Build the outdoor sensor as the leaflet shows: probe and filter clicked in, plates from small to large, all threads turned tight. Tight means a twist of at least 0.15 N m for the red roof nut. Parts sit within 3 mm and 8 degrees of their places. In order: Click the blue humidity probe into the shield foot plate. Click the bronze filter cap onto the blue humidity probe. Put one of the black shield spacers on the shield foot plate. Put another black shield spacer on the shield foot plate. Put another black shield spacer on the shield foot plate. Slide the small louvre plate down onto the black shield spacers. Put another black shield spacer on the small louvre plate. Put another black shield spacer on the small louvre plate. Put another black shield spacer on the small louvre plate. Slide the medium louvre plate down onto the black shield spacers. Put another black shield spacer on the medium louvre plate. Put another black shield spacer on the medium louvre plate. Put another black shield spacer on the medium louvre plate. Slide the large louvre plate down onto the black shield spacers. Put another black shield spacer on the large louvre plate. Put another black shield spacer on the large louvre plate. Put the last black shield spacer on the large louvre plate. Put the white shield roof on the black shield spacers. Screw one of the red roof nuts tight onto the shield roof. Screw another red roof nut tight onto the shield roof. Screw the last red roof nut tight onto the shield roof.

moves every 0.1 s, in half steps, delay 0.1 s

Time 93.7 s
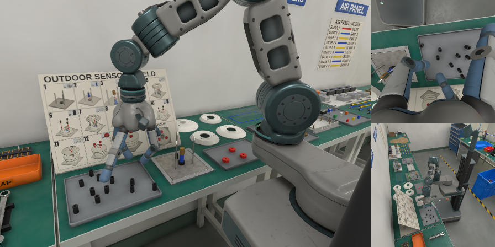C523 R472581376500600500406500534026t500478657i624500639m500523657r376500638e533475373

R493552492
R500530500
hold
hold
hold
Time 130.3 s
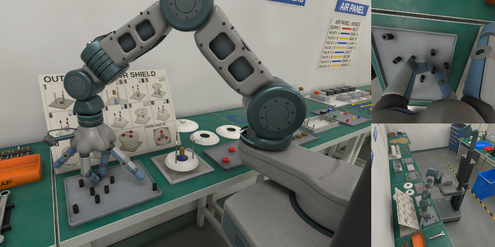C523 R445596376500600500514500599009t500486658i624500638m500515658r375500638e503488370

R500476500t500505496i498500502m500490494r503500503
R503448501t500509494i494500505m500485490r506500506
R519424507500496500500i493500506m500485491r507500506
R536414514500494500500t500509495i493500506r507500506
R562426525500492500500i493500505r507500506
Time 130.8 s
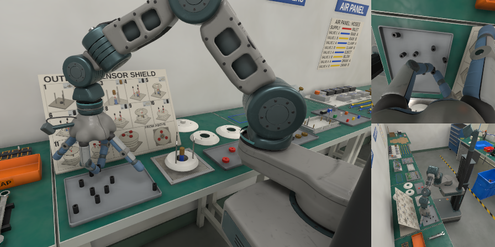C523 R447586377500600500513500599006t500488657i619500642m500512657r380500642e509484369

R584448535499488498500i493500505r507500505e587464523
R596466539499486498500i493500505r506500504
R601476542499486498500i493500505r505500503
R600480540499486498500i493500505r506500504
R601482542499486498500r507500504
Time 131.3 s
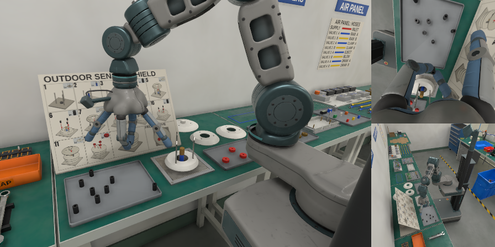C523 R468572385500600500502500600006t500488656i610500649m500513657r390500649e532474374

R601482542499486498500
R600482540499486498500i501500499
R598482541499486498500i503500498r504500502
R598482541499486498500i502500498r504500502
R589484537499486498500i499500501r504500502
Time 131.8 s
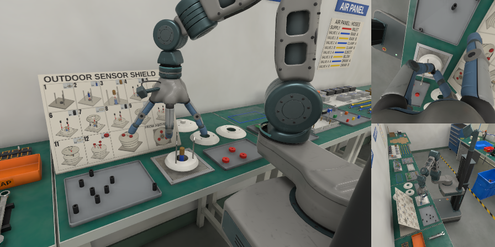C523 R495568396500600500488500599006t500488656i606500652m500513657r397500653e556469376

R577492531499488498500
R548512519i496500502r503500501
R519526509500498500500i501500499
R503522503
Ri499500500
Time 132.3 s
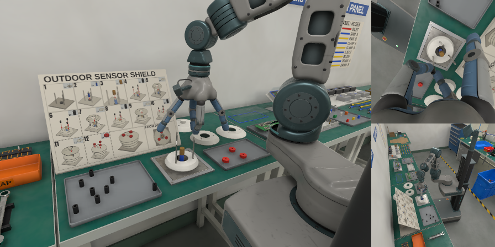C523 R512568403500600500480500598006t500488656i604500653m500513657r402500656e569469375

Ri496500502
R500500500
Ri495500502
R500502500
R497504499i496500502
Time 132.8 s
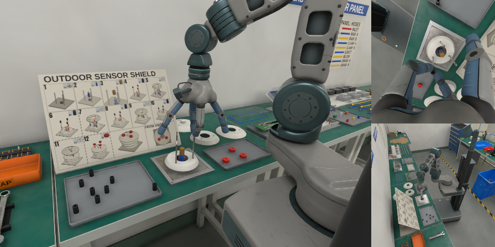C523 R512569403500600500480500598006t500488656i602500654m500513657r403500656e569469376

R497508499
R500508500
R502508499
R502508499
hold
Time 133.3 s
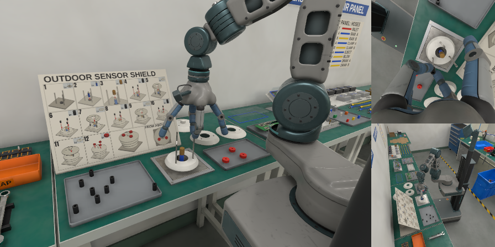C523 R512571403500600500480500598005t500488656i598500656m500513657r403500656e568469376

hold
hold
R500522500
R500548500
R500568500
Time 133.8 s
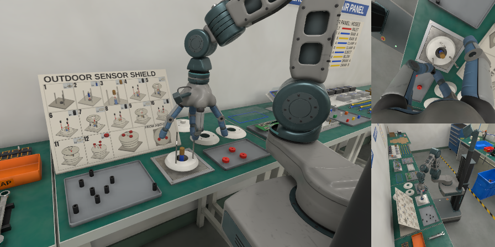C523 R512574403500600500480500598005t500488656i598500656m500513657r403500656e566469377

R500572500
R500558500
R500538500
R500516500
hold
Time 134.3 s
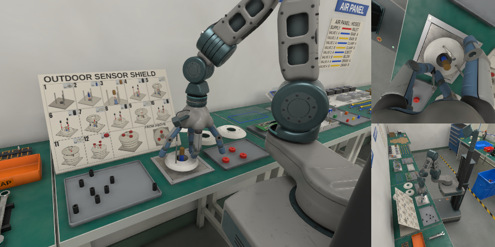C523 R512589403500600500480500598006t500488656i598500656m500513657r403500656e555471382

hold
R500500500t500507497m500489494
Rt500502499m500496498
Rt500499500m500501500
Rt500497500m500503500
